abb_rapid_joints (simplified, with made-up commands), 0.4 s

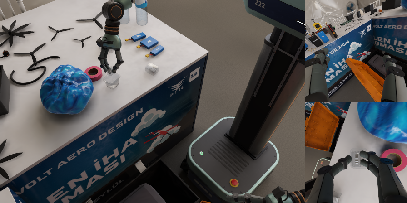R joints -19 64 91 86 -49 60, 439 -479 101, 39 29 -87, 36 -92 -15, 18, tips 0 -18 145, 12 16 146, -12 16 146. L joints -15 22 90 105 -29 -24, 513 255 89, 83 -48 -29, -56 -74 -36, 126, tips 0 75 145, 12 -74 147, -12 -74 147. Torso joints 765. Camera 826 260 862, -41 -49 -77, -76 65 -1
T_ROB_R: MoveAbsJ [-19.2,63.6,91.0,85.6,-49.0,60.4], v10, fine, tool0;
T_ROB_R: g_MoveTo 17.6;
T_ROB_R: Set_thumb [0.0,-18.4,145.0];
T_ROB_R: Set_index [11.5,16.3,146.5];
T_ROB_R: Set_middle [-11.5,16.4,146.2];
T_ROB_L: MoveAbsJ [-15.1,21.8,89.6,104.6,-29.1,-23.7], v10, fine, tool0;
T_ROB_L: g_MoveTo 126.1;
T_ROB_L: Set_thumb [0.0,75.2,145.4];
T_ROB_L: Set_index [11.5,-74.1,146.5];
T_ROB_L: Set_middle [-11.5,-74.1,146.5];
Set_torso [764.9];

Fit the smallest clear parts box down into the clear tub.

T_ROB_R: MoveAbsJ [-18.6,62.4,90.1,85.4,-49.4,59.2], v20, fine, tool0;
T_ROB_R: g_MoveTo 2.7;
T_ROB_R: Set_thumb [0.0,-11.1,142.6];
T_ROB_R: Set_index [11.5,10.1,144.4];
T_ROB_R: Set_middle [-11.5,10.5,144.2];
